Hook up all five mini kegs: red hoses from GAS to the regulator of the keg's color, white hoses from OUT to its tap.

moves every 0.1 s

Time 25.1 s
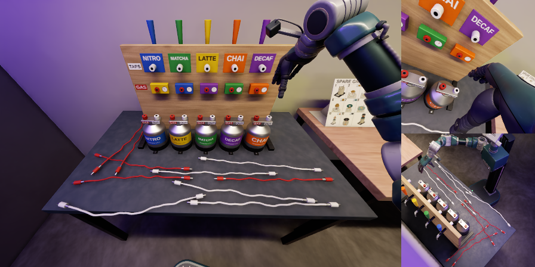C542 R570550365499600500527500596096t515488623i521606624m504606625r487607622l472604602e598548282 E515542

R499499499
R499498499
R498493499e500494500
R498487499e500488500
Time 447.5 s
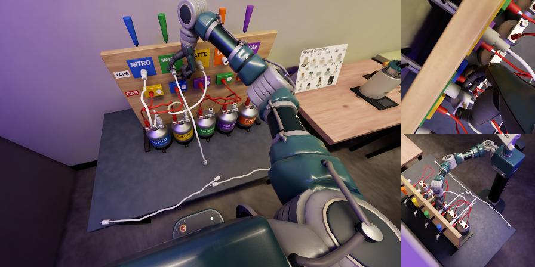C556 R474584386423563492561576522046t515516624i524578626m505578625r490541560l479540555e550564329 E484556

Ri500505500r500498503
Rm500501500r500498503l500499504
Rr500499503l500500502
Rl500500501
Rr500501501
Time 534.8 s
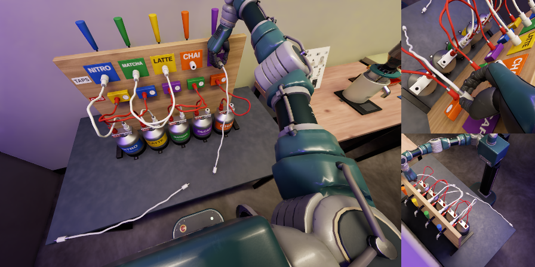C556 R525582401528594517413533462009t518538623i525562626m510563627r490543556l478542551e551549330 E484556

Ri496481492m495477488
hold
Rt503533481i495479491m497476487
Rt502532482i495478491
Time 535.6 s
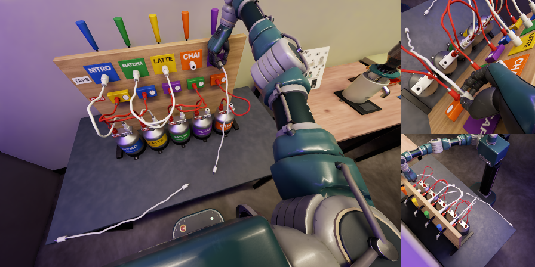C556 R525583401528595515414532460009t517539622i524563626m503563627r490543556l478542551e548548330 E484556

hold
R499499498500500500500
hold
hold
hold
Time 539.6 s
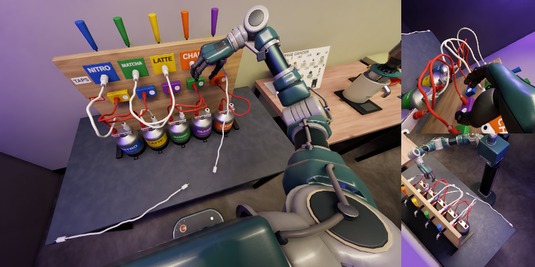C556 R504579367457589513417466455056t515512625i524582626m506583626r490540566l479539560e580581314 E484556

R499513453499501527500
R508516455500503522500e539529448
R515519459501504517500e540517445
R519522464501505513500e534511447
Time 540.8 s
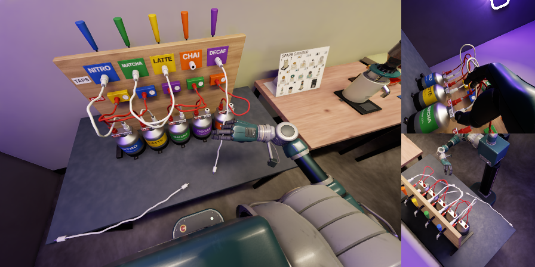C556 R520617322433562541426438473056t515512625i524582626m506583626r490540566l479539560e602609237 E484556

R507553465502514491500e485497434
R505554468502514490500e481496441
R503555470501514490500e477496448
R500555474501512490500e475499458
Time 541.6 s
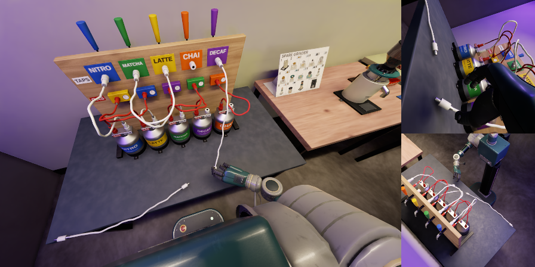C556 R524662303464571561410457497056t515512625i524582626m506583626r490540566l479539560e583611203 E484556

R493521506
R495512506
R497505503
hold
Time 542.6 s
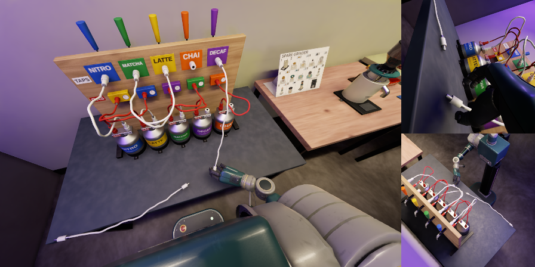C556 R522669305465571561410457498056t515512625i524582626m506583626r490540566l479539560e581615206 E484556

hold
R499500501m500499500
R497505505499501500500t500506500i500494500m500493500
R495510510498501500500t500512500i500488500m500488500
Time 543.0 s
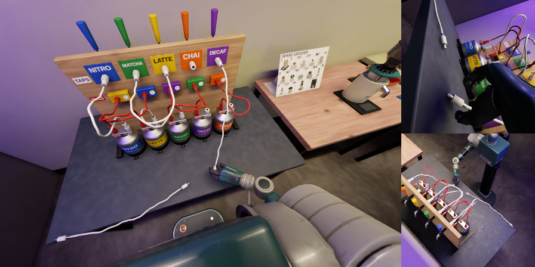C556 R521670307465572560410457499049t515514625i524579626m506579626r490540566l479539560e580616207 E484556

R494511511t501510499i499495499m500495499r500500499l500500499
R495510510499501501500t500500499i500498500m500499500r500500501l500499500
R495508508t500501500i500497500m500497500r500500501
R496506505t500509499i500494500m500494499r500500499l500500499
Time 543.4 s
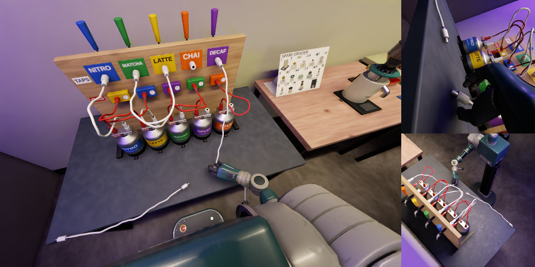C556 R519674311465572560410456500037t515520624i524572626m506573626r490540567l479539560e578620211 E484556

R497504502t502526494i499487497m500487496r500500497l500500498
Rt500501500i500499500m500499500r500500499l500501500
Rr500500501l500500501
Rt499487503i501506501m500505502
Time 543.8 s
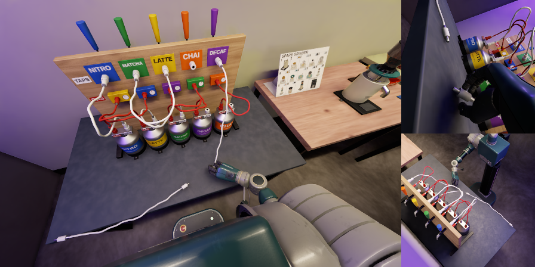C556 R519675311465572560410456500028t515526624i524569625m506569625r490540565l478539559e578621212 E484556

Rt500494501i500502500
Rt500499500
hold
Rt500504500i500498500m500497500
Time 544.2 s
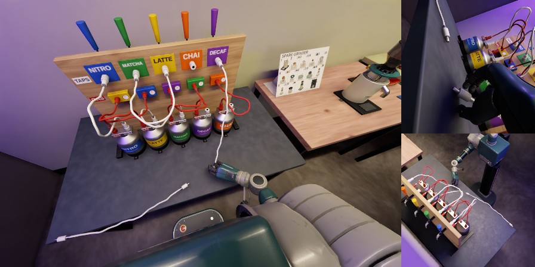C556 R519675311465572560410456500032t515524624i524570625m506570625r490540566l478539560e578621212 E484556

R498500500t500509500i500492500m500492500
R496499500t500511500i500489500m500488500
Rt500508500m500492500
Rt501509498i499496499m500495498r500500499l501500499
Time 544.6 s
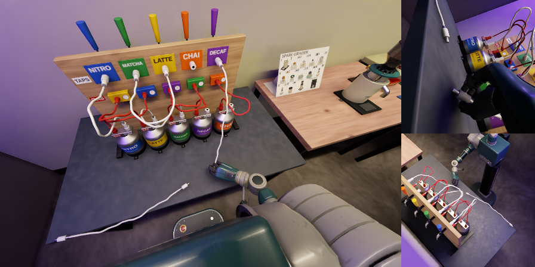C556 R518675311465572560410456500015t515531625i524561626m506561626r490540566l478539560e578621212 E484556

Rt503524490i498491496m499490494r500500497l501500498
Rt505537481i497485493m499484491l501500497
Ri498483492m499483491r500500497
Rt504536481i498480492m499481491r500500497l501500497
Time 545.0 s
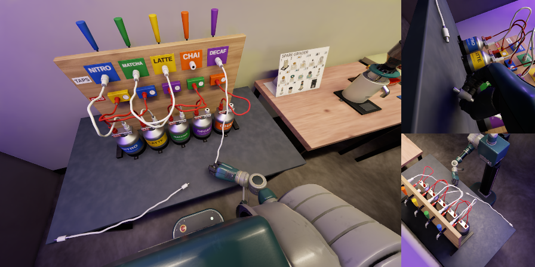C556 R518675311465572560410456500011t516535623i524562625m507561625r490540563l479539557e577621212 E484556

Rr500500497
Rr500500497l500500498
Rt504535482i495482493r500500497l500500498
Rt504534483i495484493m499482491l500500498
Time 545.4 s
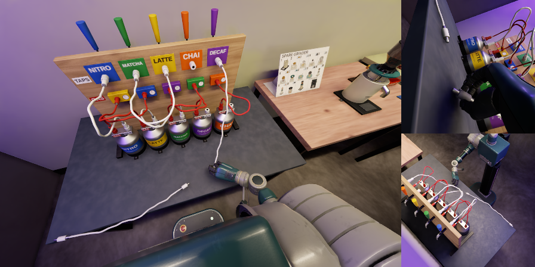C556 R518675311465572560410456500011t515535624i523561625m506561625r490540559l479539554e577621212 E484556

Rt504532484i496484494m499483492r500501498l500501498
Rt504531485m499484492
Ri499484494r500501499l500501499
Rt504530486i498485494r499501499l500501499
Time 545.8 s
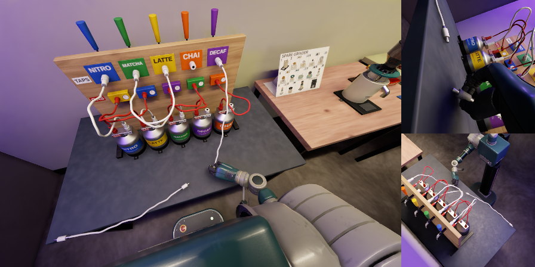C556 R518675311465572560410456500011t515534624i524561625m508561625r490541557l479540552e577621212 E484556

R500495499
R501490497t503529487m497485493r500501499l500501499
R503485496
R504480498501499500500
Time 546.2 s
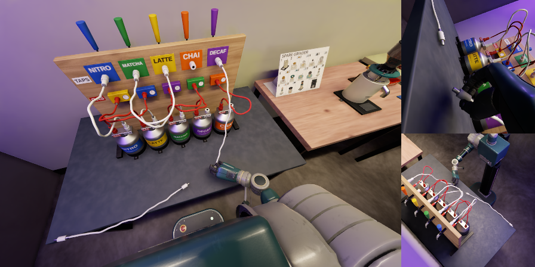C556 R519670310465572560410456500012t516534624i522561625m506561625r490542556l478541551e579619210 E484556

R504477503503498502500t503529486r499502499
R504478509506496503500
R504481518509494504500t503530486i499484494
R503484527513493505500t503532485m500485493
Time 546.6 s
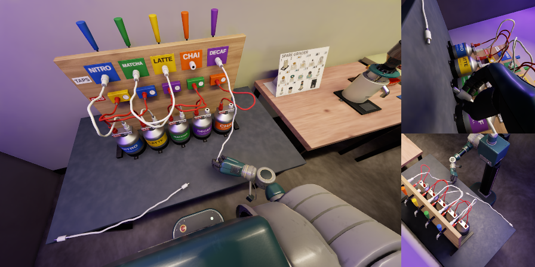C556 R521660316457563564413453489012t516534624i523561625m505560625r490543556l478541551e581619213 E484556

R502488536517494504500
R501491542521495502500e487521535
R501492547522497499500e487519537
R502493548521501496500e485517535
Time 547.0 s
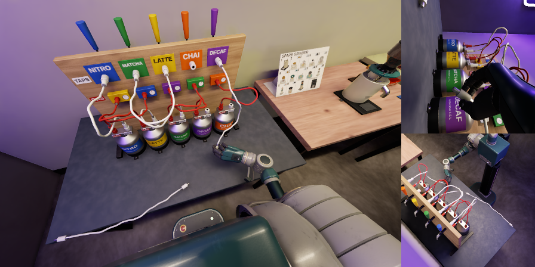C556 R522655335452541578415458469011t516534624i524561625m506560625r489543556l478541551e576627226 E484556

R503493541517504494500t502531485e487512527
R503490532514505493500e492507518
R499482525513507493500e494504511
R494474522512508492500
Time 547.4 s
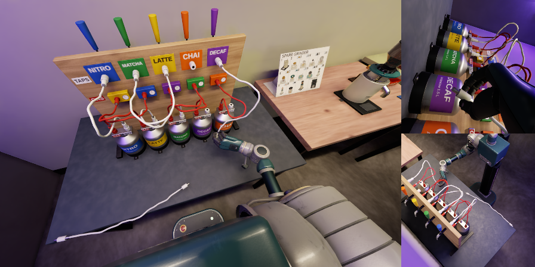C556 R523649349463527589408474470011t516534624i524561625m506560625r489543556l478541551e572631235 E484556

R487467524512510490500t501530486m499486493
R483464527513512489500
R481463528512512490500
R481465527510510491500
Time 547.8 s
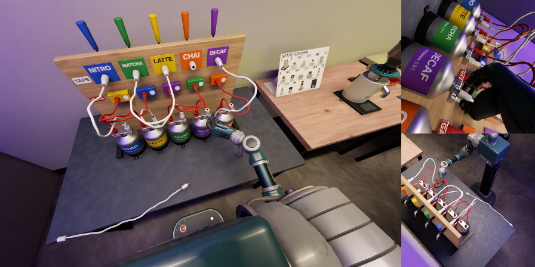C556 R517633362482515597402493483011t515534624i524561625m505560625r489543556l478541551e570633241 E484556

R484469525508508493500
R486473522506506495500t502531485m500485493
R487478519503504497500
R489484516502502499500
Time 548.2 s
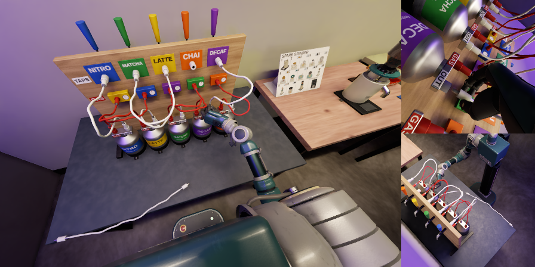C556 R512622372491508599400501491011t515534624i524561625m505560625r489543556l478541551e566634251 E484556

R493493513
R496500510500500499500
R498502505
R499500501
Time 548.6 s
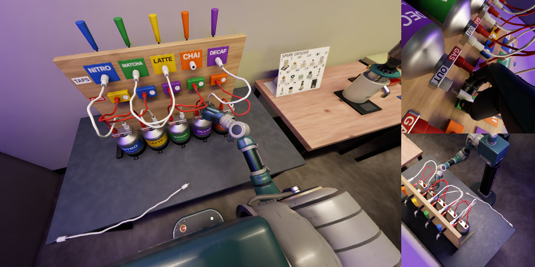C556 R510622376491508599400501491011t515534624i524561625m505560625r489543556l478541551e564634256 E484556

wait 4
R499499498
R499499497
Rt501531485m500486493e497501498
hold
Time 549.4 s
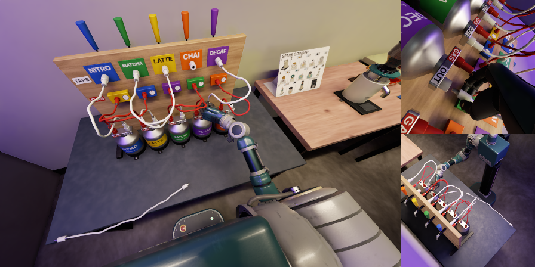C556 R510622376491508599400501491011t515534624i524561625m506561625r489543556l478541551e564635256 E484556

hold
hold
hold
hold
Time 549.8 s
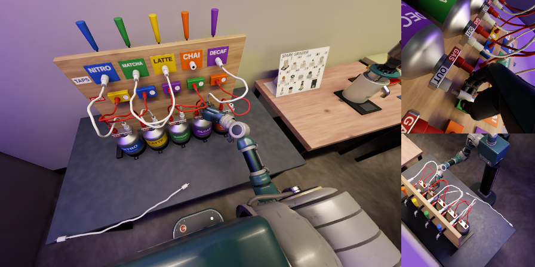C556 R510622376491508599400501491011t514535623i524561625m507562625r489543556l478541551e563635256 E484556

hold
hold
hold
R499500498500500505500
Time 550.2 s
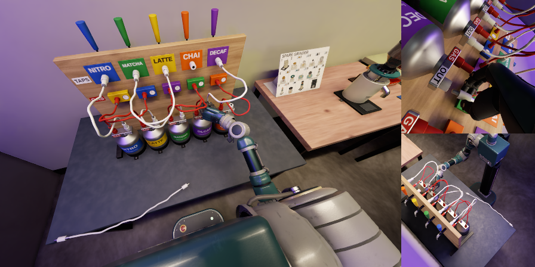C556 R510622376491508599400501491011t513535623i524561625m507562625r489543556l478541551e563635256 E484556

R499502498499500508500
R499504498499500506500t504530486m499483492
R499504498
R499504499
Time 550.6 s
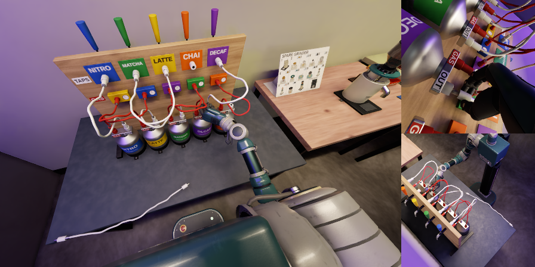C556 R510624375490508599401493491011t514535623i524561625m508562625r489543556l478541551e563635254 E484556

R499505499
R500505499
R500505498
hold
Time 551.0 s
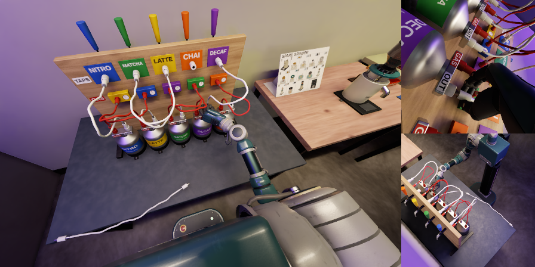C556 R510625376490507599401493491011t513535623i524561625m508562625r489543556l478541551e564635254 E484556

hold
Rt505530486
hold
R499503499
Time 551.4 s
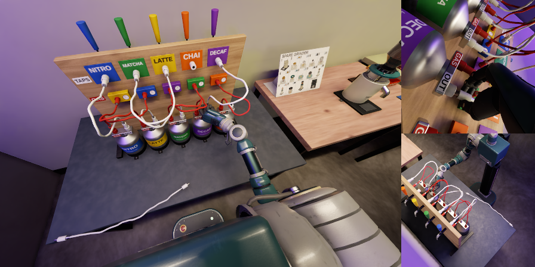C556 R510625376490507599401493491011t513535623i524561625m508562625r489543556l478541551e563635254 E484556

R499505499
R500507499t506530486
hold
hold
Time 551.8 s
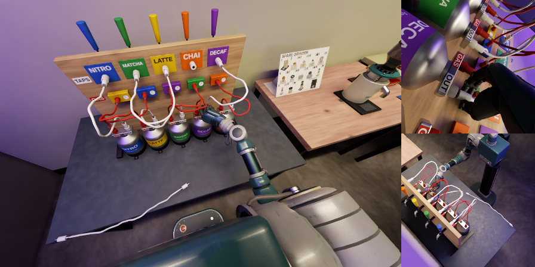C556 R510626376490507599401493491011t514535623i524561625m508562625r489543556l478541551e563635254 E484556

hold
hold
R499502499t505523491i498489496m498487495
R499500499t502508498i499496499m499496499
R500499499t500499500i500501500m500501500
